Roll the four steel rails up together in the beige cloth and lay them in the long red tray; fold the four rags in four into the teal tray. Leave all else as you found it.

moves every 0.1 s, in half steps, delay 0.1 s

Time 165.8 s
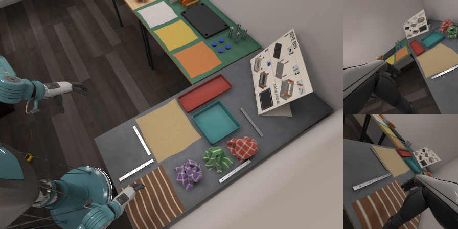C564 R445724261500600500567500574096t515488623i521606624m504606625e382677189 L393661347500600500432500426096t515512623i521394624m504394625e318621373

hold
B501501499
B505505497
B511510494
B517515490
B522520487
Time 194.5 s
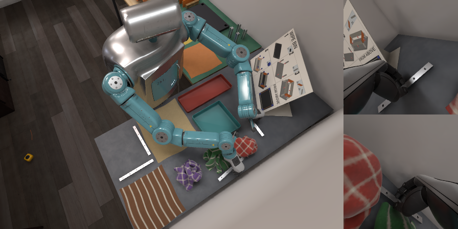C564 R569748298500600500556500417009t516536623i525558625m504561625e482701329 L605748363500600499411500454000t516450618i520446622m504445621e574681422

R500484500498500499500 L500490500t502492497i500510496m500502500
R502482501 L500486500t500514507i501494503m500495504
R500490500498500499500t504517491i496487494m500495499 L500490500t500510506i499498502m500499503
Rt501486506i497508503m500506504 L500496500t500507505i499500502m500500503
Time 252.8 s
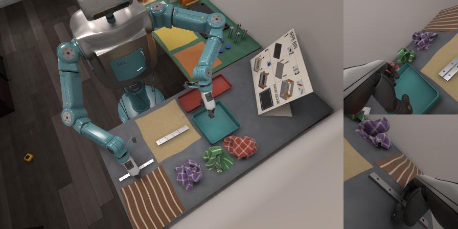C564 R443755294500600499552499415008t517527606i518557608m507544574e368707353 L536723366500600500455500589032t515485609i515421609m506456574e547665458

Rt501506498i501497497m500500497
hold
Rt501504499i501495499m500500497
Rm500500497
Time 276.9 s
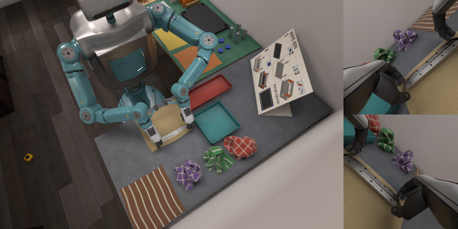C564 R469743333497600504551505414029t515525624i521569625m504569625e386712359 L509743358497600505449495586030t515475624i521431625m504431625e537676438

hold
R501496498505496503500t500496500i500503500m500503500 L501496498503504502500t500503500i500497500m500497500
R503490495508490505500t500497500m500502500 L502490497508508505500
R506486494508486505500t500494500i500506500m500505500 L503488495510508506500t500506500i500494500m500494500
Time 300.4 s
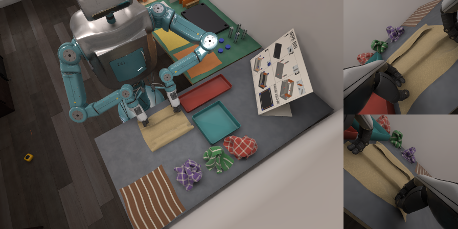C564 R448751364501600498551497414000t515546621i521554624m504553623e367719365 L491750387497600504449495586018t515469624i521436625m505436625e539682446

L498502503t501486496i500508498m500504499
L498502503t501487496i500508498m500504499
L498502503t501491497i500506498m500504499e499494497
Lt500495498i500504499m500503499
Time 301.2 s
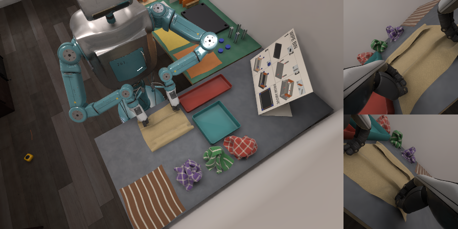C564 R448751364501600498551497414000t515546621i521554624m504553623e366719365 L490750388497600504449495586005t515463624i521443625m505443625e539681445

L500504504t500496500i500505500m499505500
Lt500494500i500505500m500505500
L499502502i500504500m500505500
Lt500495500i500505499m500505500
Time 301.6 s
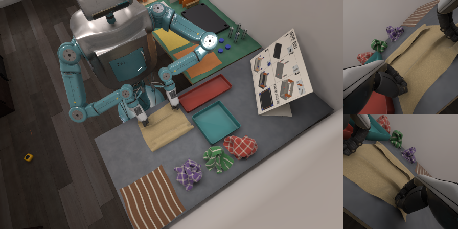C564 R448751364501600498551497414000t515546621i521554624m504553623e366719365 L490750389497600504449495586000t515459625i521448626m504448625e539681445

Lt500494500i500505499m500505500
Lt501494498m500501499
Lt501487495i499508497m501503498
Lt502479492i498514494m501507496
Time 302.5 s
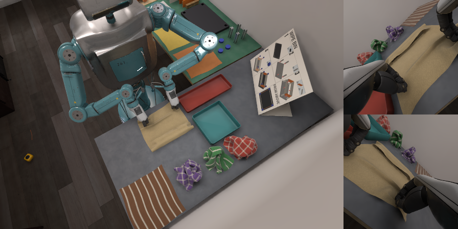C564 R448751364501600498551497414000t515546621i521554624m504553623e366719365 L490750389497600504449495586000t514456625i521450626m505452625e539681445

L499480502490500494500t503484494i499511495m500505497
L499488502493500496500t502491497i500506498m500502499
L497494501t501503499i500495500m499494500
Lt501510499i500490500m499489500
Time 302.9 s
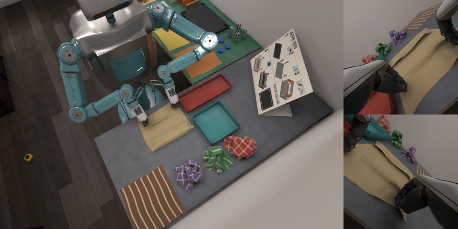C564 R448751364501600498551497414000t515546621i521554624m504553623e366719365 L490747389501600498449502586000t515457625i522448626m505451625e539681446

Li500491500m500490500
Li500491500m500493500
Li500497499
Lt500501500i500501499
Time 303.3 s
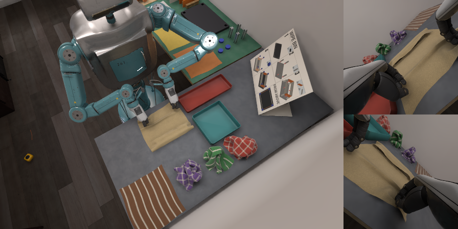C564 R448751364501600498551497414000t515546621i521554624m504553623e366719365 L490747389501600498449502586011t515466624i521439626m504441625e539681446

Lt500503500i500498499m500497500
L499500502
Li500497500
hold
Lt500504500i500497500m500496500
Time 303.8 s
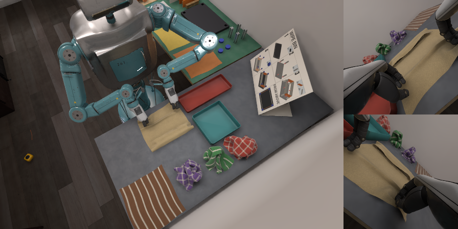C564 R448751364501600498551497414000t515546621i521554624m504553623e366719365 L490747389501600498449502586016t515469624i521437625m504438625e539682446

hold
Lm500497500
hold
L499500502t500503500i500497500m500497500
hold
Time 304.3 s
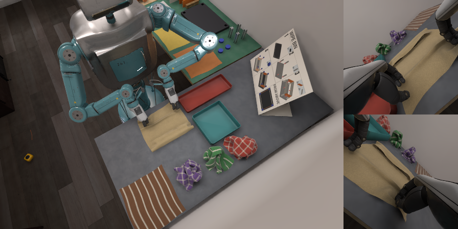C564 R448751364501600498551497414000t515546621i521554624m504553623e366719365 L490747389501600498449502586023t515472624i521434625m504434625e539682446

hold
hold
Lt500503500i500497500m500497500
L499500502
hold
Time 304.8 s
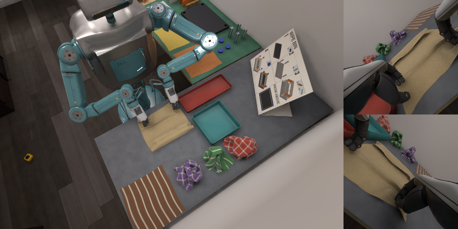C564 R448751364501600498551497414000t515546621i521554624m504553623e366719365 L490747390501600498449502586030t515476624i521431625m504430625e539682446

hold
Lt500504500i500496500m500497500
hold
Li500497500
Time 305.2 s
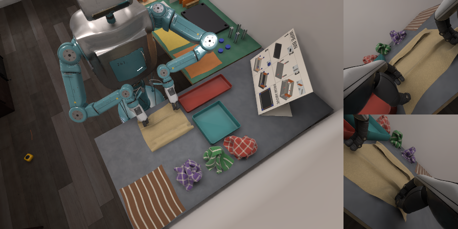C564 R448751364501600498551497414000t515546621i521554624m504553623e366719365 L489747390501600498449502586038t515479624i521426625m504427625e539682446

hold
L499502502t501502500i500499500m500498500
L499506502
L500510500m500499500
L500514500
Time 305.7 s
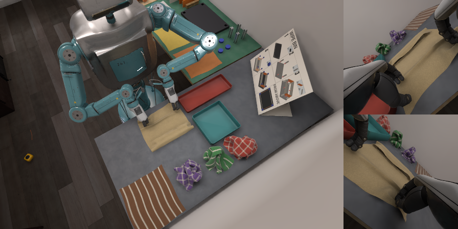C564 R448751364501600498551497414000t515546621i521554624m504553623e366719365 L489748390501600498449502586042t515482624i521425625m504424625e539682446

L500516500
L500516500
L500510500
hold
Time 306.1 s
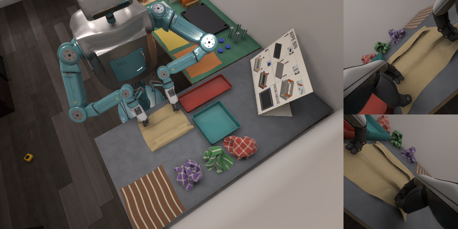C564 R448751364501600498551497414000t515546621i521554624m504553623e366719365 L489750390501600498449502586043t515482624i521425625m504424625e539684446

Lt500500501
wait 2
L502508501t501497500i500502500m500501500
L503508499t501492499i500505500m500503500
L504508498t501486498i499509499m500505499
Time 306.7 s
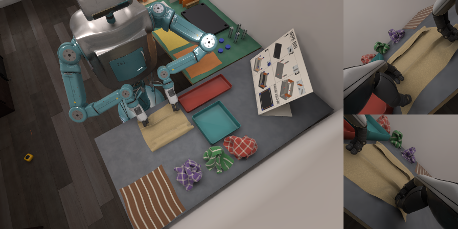C564 R448751364501600498551497414000t515546621i521554624m504553623e366719365 L489750390501600498449502586041t515481624i521426625m504425625e539684446

Lt502484497i499510498m500506499
L504506498t501486497i500508498m500506499
L502506497t501493499i500505499
Lt500499500i500502500m500503500
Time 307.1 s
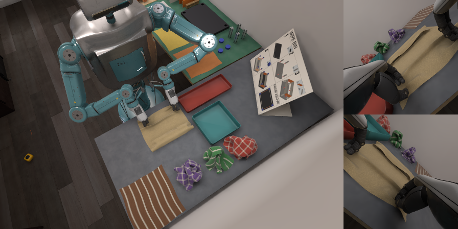C564 R448751364501600498551497414000t515546621i521554624m504553623e366719365 L490751389501600498449502586015t516464621i521437623m504432624e539684446

L501502498t500503502i500500501
Lt499504502i500499501m500501501
L501504498t499505502i500498501
L503504499
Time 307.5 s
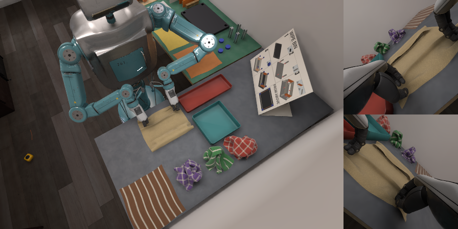C564 R448751364501600498551497414000t515546621i521554624m504553623e366719365 L490751389501600498449502586015t516465622i521437624m504434624e539684446

L503504499t499506502i500498501m500499501
Lt499508502i500497501
hold
L502506501t499508501m500499500
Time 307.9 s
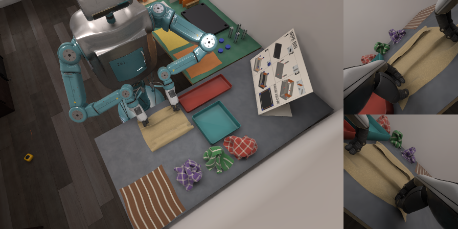C564 R448751364501600498551497414000t515546621i521554624m504553623e366719365 L490750388501600498449502586020t515469623i521434625m504433625e539684446

Lt499508501m500499500
Lt500508501
Lt500508502
Lt500508502
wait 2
Lt500506501
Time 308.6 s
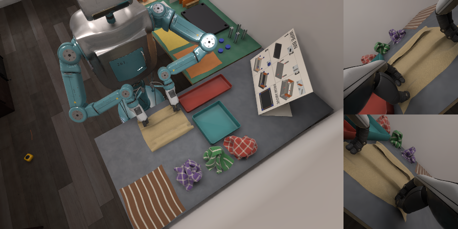C564 R448751364501600498551497414000t515546621i521554624m504553623e366719365 L490750388501600498449502586026t515474624i521433625m504433625e539683446

Lt500501500i500501500
L500508500t501496499i500503499m500502499
Lt501491498i500506499m500503499
Lt501489498i500506498m500504499
Lt501490498i500505499
Lt501491498i500505499m500503500
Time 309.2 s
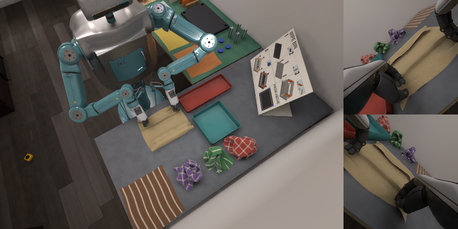C564 R448751364501600498551497414000t515546621i521554624m504553623e366719365 L490751388501600498449502586011t516464622i521440624m504436624e539684446

L503504499t501495499
Lt500498500m500502500
Lt499502501i500500501
Lt499504502i500498501m500500501e500494496
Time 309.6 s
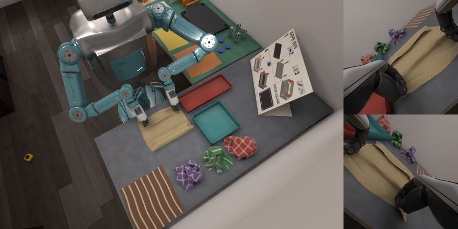C564 R448751364501600498551497414000t515546621i521554624m504553623e366719365 L490751388501600498449503586004t516460622i521443623m504439624e539684446

L501502498t499505502
hold
Lt500504501
Li500499501
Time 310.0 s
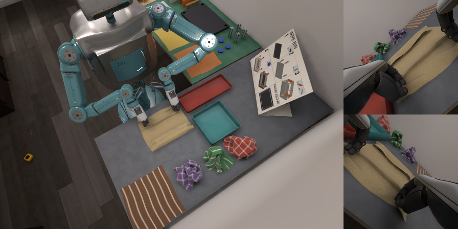C564 R448751364501600498551497414000t515546621i521554624m504553623e367719365 L491751388501600498449503586008t516463623i521442625m504439625e539683445

hold
L502504501t500504502i500498501
Lt500501501i500499500
L501504498t500496499i500502499m500502499
L501506498t500493498i500506498m500503499
Li500505499
Lt500497499i500502500m500501500
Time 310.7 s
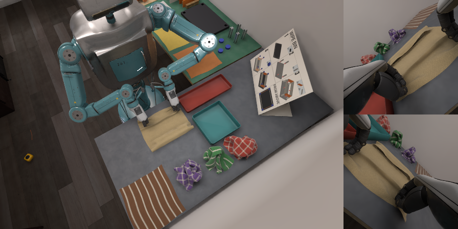C564 R448751364501600498551497414000t515546621i521554624m504553623e367719365 L491751387501600498449502586000t516459622i521445623m504441624e539683445

Lt500496499i500502500m500502500
Lt501495499i500503499
L502504501t501493498i500504499m500503500
L503504499t501493497i500505498m500503499
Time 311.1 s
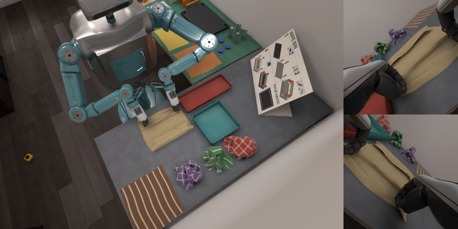C564 R448751364501600498551497414000t515546621i521554624m504553623e367719365 L491751387501600498449503586000t516456622i521446624m504442624e539683445

hold
L501502498t501493497i500505498m500503499
L501502498t501493498
hold
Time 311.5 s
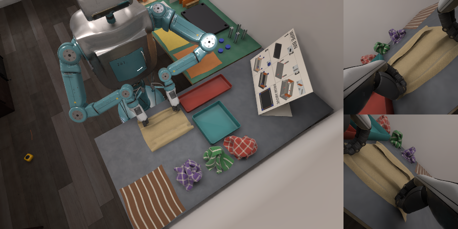C564 R448751364501600498551497414000t515546621i521554624m504553623e367719365 L491751387501600498449502586000t515456621i521447623m504445623e539683445

L501502498
Lt502493497i499506498
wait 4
R503490495 L504492498
R505480492 L505482496
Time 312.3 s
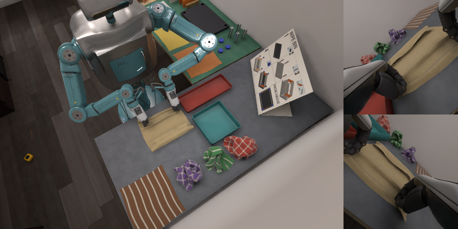C564 R448751364501600498551497414000t515546621i521554624m504553623e367719365 L491751387501600498449502586000t515455621i521447624m504445623e539683445

R509476489 L503474495
R507476488 L503472495
R508472486t500496503i500499501m500499502 L504472493
R510470485 L506470490
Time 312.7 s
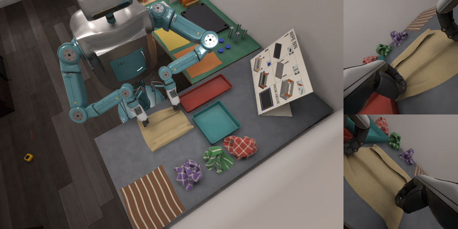C564 R450745362501600498551497414000t515546621i521554624m504553623e369718363 L492745385501600498449502586000t515455621i521447624m504445623e540680445

R512466481i500497501m500498502 L510466485502500501500
R513462480502500501500t500498501m501500500 L513464480e503470495
R515460479t501505498i499495498m500497499 L515462476e503470495
R511472483502500501500t502512495i499491496m500495497 L510474485e502478497
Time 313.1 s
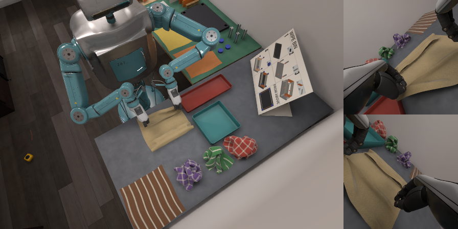C564 R453738358501600498551498414000t515542624i521553626m504552625e372715361 L494738382501600499449501586000t515455621i521447624m504445623e541675445

Rt502512496m500495498 L504490493e501492498
R501498498t501503499i500497499m500499499
Rt501502500i500498499m501500500
R500500500t500501499i500499499m500499500 L500500500
Rm500499500
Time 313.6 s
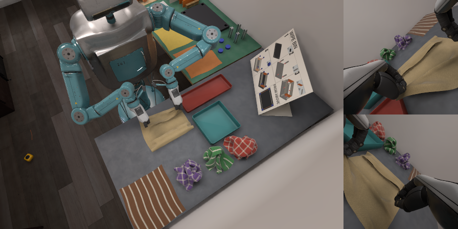C564 R454735356501600499551499414000t515543624i521553625m504550625e375714359 L495735380501600499449501586000t515455621i521447624m504445623e541673445

Rt500502499
Ri500498500
hold
R499502502m500500499
R500506504500502500500t501499500i500500499m500503500
R499510506t500495501i500504500m500506500
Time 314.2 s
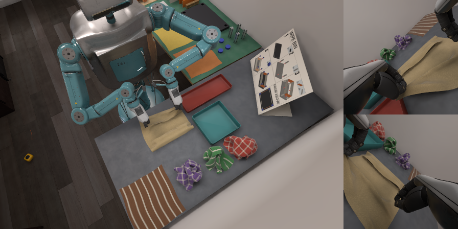C564 R453735356501600499551499414000t515543623i521553626m504550625e375714359 L495735380501600499449501586000t515455621i521447624m504445623e541673445

R500510507500502500500t500491501i500507500m500509501
R500510507500502500500t500494501i500505501m500506501
R500510507500504500500t500492500i500507500m500508500
R500508507t500496500i500503500m500503500
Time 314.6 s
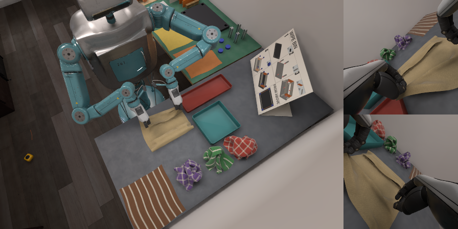C564 R453738358501600499549499413008t515535624i522559626m504559626e375715361 L495735380501600499449501586000t515455621i521447624m504445623e541673445

R500508507500502500500t500493500i500506500m500507500
R500510507498502499500t500497500i500503500m500502500
R499510506498504499500t500493500i500506500m500506500
R497510508t500497500i500503500m500503500
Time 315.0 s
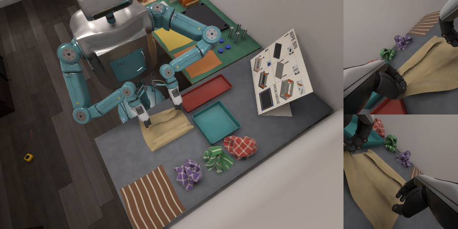C564 R453740359501600498547498412020t515529624i522564625m504564625e375717362 L495735380501600499449501586000t515455621i521447624m504445623e541673445

R499510509500502500500t501493500i500507500m500507500
R500510507500502500500t501497500i500503500m500503500
R500510507500504500500t500493500i500507500m500507500
R500510507t500497500i500503500m500503500
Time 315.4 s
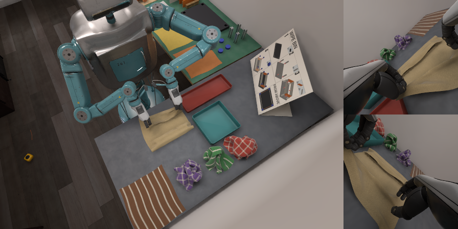C564 R453741361501600498546498411031t515524624i522570625m504570625e375717363 L495735380501600499449501586000t515455621i521447624m504445623e541673445

R500510507500502500500t500493500i500507500m500507500
R499512506500502500500
R497516508
R499520509m500501500
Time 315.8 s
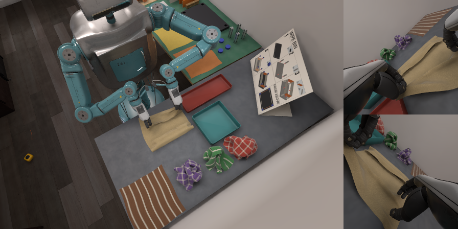C564 R453744363501600498544498410045t515517624i522577626m504577625e375719365 L495735380501600499449501586000t515455621i521447624m504445623e541673445

R497522508
R499520506
R499518502
R500516500
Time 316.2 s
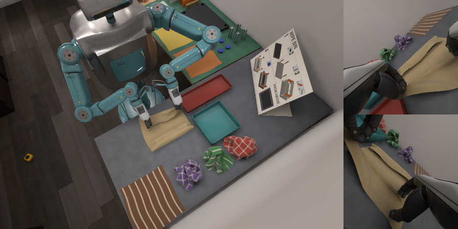C564 R453748364501600498544498410046t515516624i522578626m504577625e373720367 L495735380501600499449501586000t515455621i521447624m504445623e541673445

R500516500
R500512500
hold
hold
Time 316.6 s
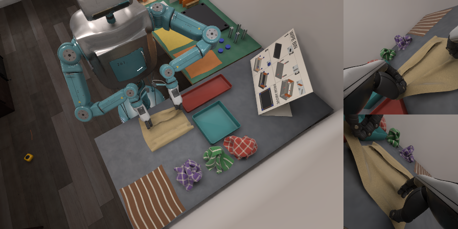C564 R453750364501600498544498410046t514516624i522578626m504577625e373721367 L495735380501600499449502586000t515455621i521447624m504445623e541673445

hold
Rt501501500i499499500
Rt501506500i499496500m500498500
Rt501510499i499493499m500496499
R499508497t501513499i500492499m500495499
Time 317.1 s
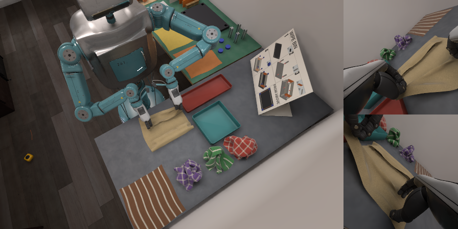C564 R453750364501600499544498410041t515519624i521574625m504576625e373721367 L495735380501600499449501586000t515455621i521447624m504445623e541673445

Rt501514498i500492499m500495499
Rm500496499
Rt501504500m500496500
Rt500500501
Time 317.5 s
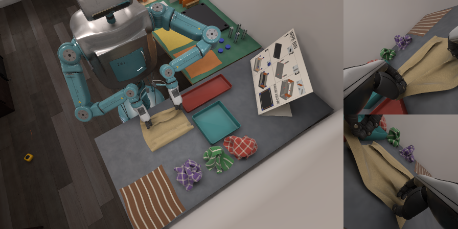C564 R453751364501600498544498410022t516531622i521567624m504570624e373721367 L495735380501600499449501586000t515455621i521447624m504445623e541673445

Rt500497501i500501500
R501506498
Rt500495501
Rt500493502i500503501m500501501
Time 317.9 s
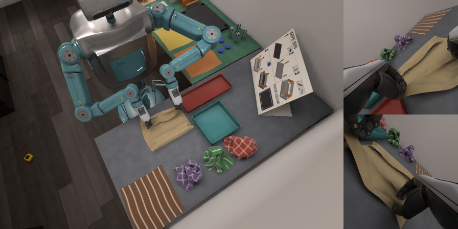C564 R453751364501600498544498410023t515530623i521567624m504569624e373721367 L495735380501600499449501586000t515455621i521447624m504445623e541673445

R498506499t500494502
Rt500494502i500501501m500500501
Ri501500500
R498508499t500498501i500499500m500499500
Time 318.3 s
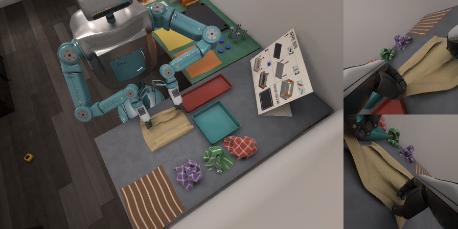C564 R453750363502600498544498410025t515529624i521569625m504569626e373721367 L495735380501600499449501586000t515455621i521447624m504445623e541673445

Rt500503499i500496499m500498499
Rt501508499i500494499m500497499
Rt500506499
Rt501509498i500494499m500496499
R501506498t500508498i500495499m500496499
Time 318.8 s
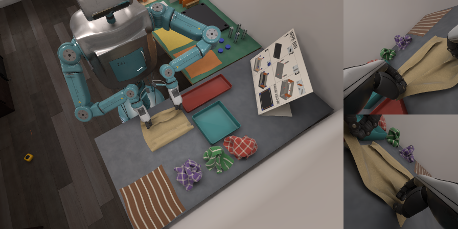C564 R453751363501600498544498410014t516536622i521563624m504566624e373721367 L495735380501600499449501586000t515455621i521447624m504445623e541673445

Rt501508498i500494499m500496499
R500504500m500497500
Rt500502500
Rt500502500i500498500m500498500
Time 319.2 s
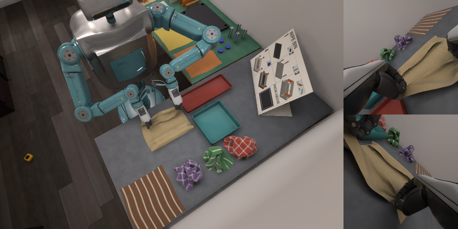C564 R454751363501600498544497410002t516543621i521558623m504561624e373721367 L495735380501600499449501586000t515455621i521447624m504445623e541673445

R498504499t500501500
R499504497t500503499i499497499m500497500
hold
Rt500501500i500498500
Rt500503499i500497499
R500504500t501505499i500496499m500498500
Ri500495499
R501504498t501506498
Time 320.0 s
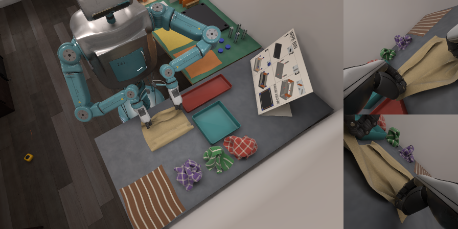C564 R454751362501600498544497410000t516543621i521557624m504557624e373721367 L495735380501600499449501586000t515455621i521447624m504445623e541673445

Rt501507498m500498500
R501504498i500494498
hold
Rt501508497i499493498m500498499
R501504498e501496494
hold
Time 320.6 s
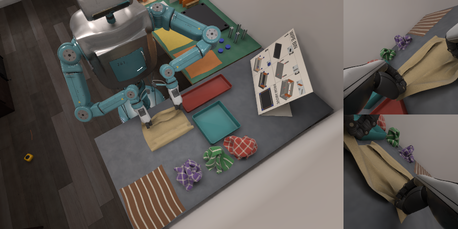C564 R454751362501600498544497410000t516543622i521557624m504555623e373720366 L495735380501600499449501586000t515455621i521447624m504445623e541673445

Rt501509497
hold
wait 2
R499494494 L501500498
R500482493499498502500 L502498497
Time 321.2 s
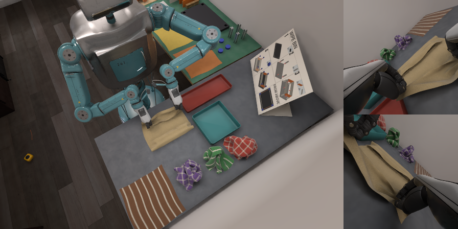C564 R454751362501600498544498410000t516543622i521556624m504555623e373720366 L495735380501600499449501586000t515455621i521447624m504445623e541673445

R501474491500496500500i500492497m500498500 L502496497
R500474493 L502496497
R501474491502498501500 L502498497
R505472489502496501500t501510497 L502496497
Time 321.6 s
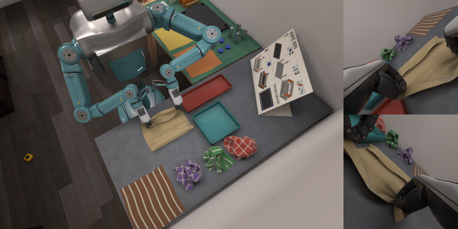C564 R454746360501600498546498411000t516543622i521557625m504554623e374718364 L496735380501600499449501586000t515455621i521447624m504445623e541672444

R507468485 L504494493
R506468483500496500500 L505492492
R509466478i499491497m500498499 L506490490502500501500
R510466473502496501500i499490497 L507488488
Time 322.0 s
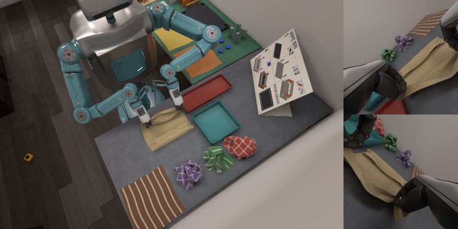C564 R455739357501600499548498412000t516544623i521558625m504554624e376715361 L497733378501600499449501586000t515455621i521447624m504445623e541671444

R512466472 L508486486
R513466471502496501500t501510496e515474479 L510486485502500501500
R516470467503498502500 L514486478503500502500
R519474465503498502500i499490496 L519484469503500502500
